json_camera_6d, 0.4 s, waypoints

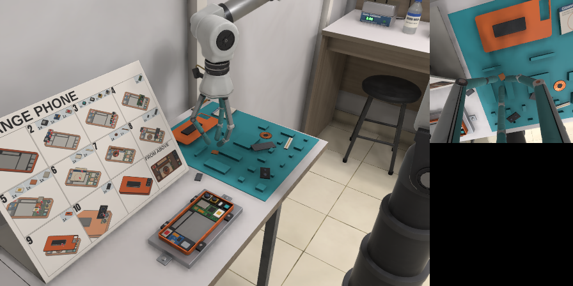R 0 -8 1039, -2 82 57, 98 -9 17, 19, tips 0 -16 199, 14 8 199, -14 8 199. Base. Camera 626, 3 -83 -56
{"arm": {"position": [0.000, -0.008, 1.039], "rotation": [-0.193, -0.559, 0.807, 0.981, -0.090, 0.173], "gripper": 0.019, "thumb": [0.000, -0.016, 0.199], "index": [0.014, 0.008, 0.199], "middle": [-0.014, 0.008, 0.199]}, "base": [0.000, 0.000, 0.000]}

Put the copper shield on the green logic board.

{"arm": {"position": [-0.001, 0.019, 1.057], "rotation": [-0.192, -0.559, 0.807, 0.981, -0.089, 0.172], "gripper": 0.019, "thumb": [0.000, -0.016, 0.199], "index": [0.014, 0.008, 0.199], "middle": [-0.014, 0.008, 0.199]}, "base": [0.000, 0.000, 0.000]}
